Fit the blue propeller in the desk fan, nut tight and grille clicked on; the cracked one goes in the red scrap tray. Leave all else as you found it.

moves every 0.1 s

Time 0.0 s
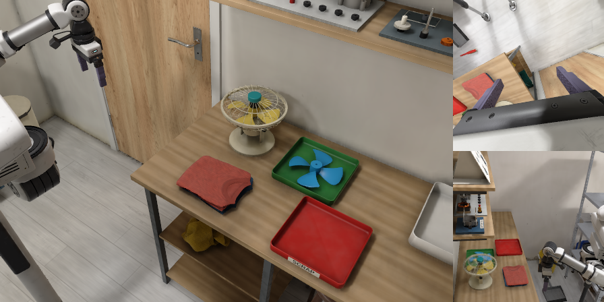C544 R393686529500600500433500574110e321659487

hold
B502500497
B508499488
B517498475
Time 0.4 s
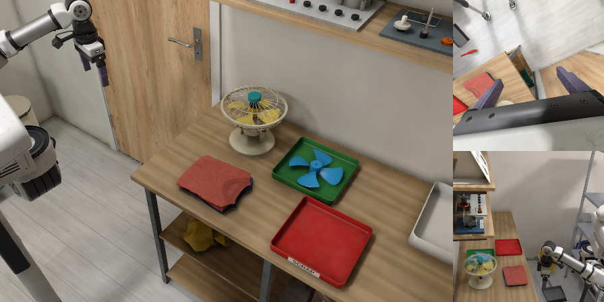C544 R397686529500600500435500576110e323659488

B527496462
B534494450
B541493440
B546492432
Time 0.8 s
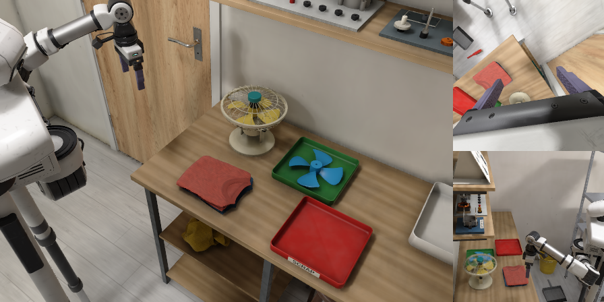C544 R431686526500600500447500585110e348659496

B550491427
B552490423
B553490422
B552490422
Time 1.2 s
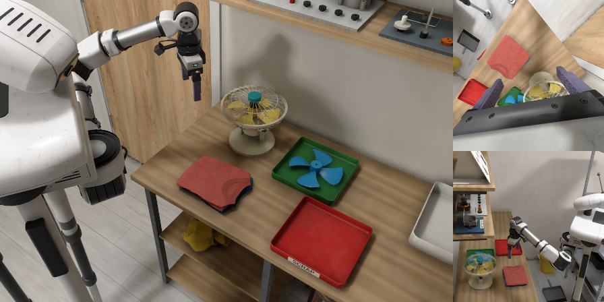C544 R479686512500600500467500594110e390659501

B550491425
B547491431
B542493438
B536494447
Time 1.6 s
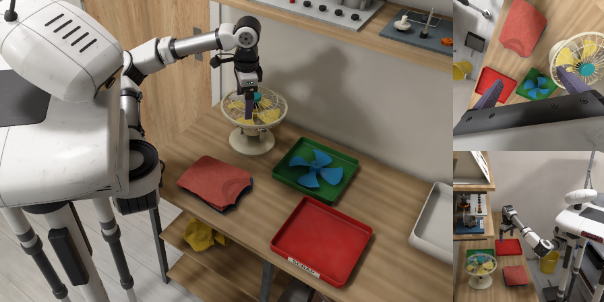C544 R517686492499600500485500599110e429659497

B528496458
B520497471
B511498483
hold
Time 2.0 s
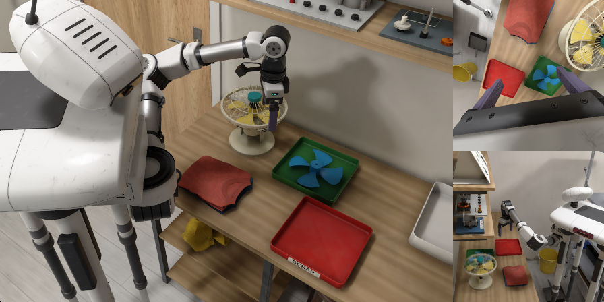C544 R531686481499600500493500600110e447659493

hold
hold
hold
hold
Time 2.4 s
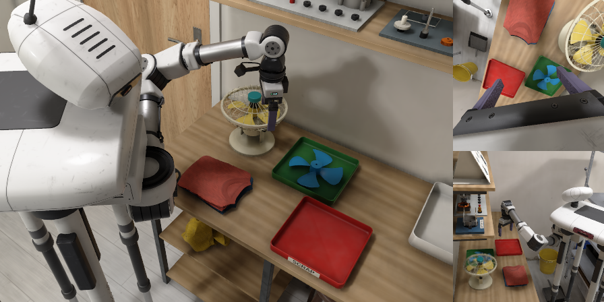C544 R530686482500600500493500600110e446659493

hold
hold
R500512502500495500496
R500525504500490500492
R499534511500485500500
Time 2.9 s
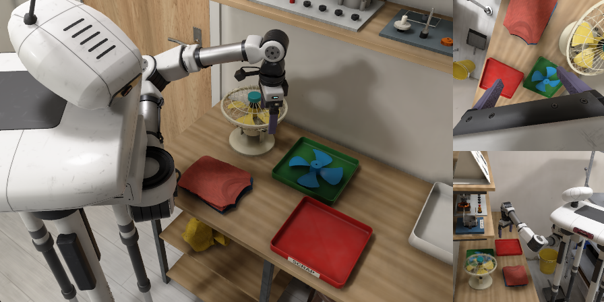C544 R530691482500600500486500599106e446661493

R498535519500483500491
R497530529500482500500
R496522536500482500495
R496514541500481499500
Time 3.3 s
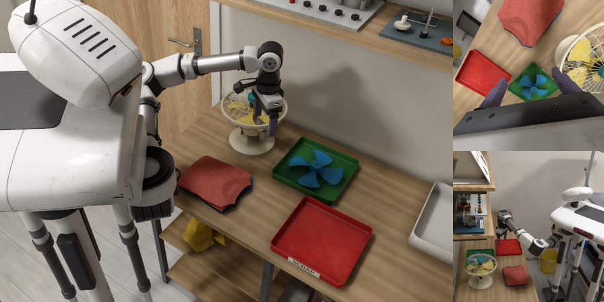C544 R529703493499600500462500593092e442666494

R496507543500481499495
R496503544500482500500e498497499
R496500544500482500495
R496500544501482500500
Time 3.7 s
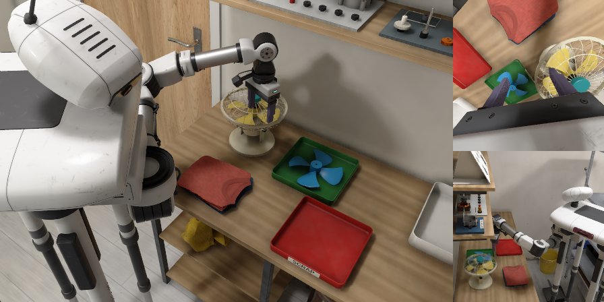C544 R527705511500600499439501579082e441666494

R496500544501482500496
R496500544501482500500
R496499545500482500495
R496499545500482500500
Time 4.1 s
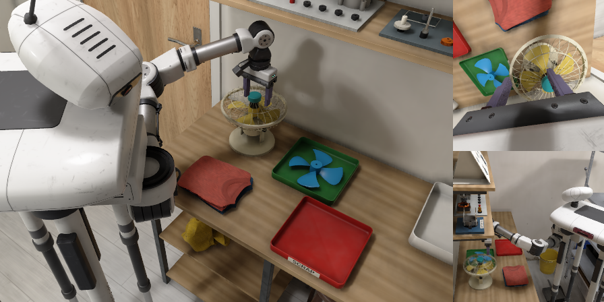C544 R525705529500600500421500561073e444666495

R496500542501482500497
R496500535501485500500
R497500527501489500500
R499500515
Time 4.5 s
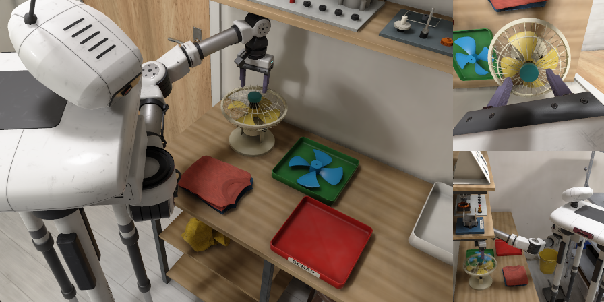C544 R523705543500600500410500544070e449666495

hold
hold
hold
hold
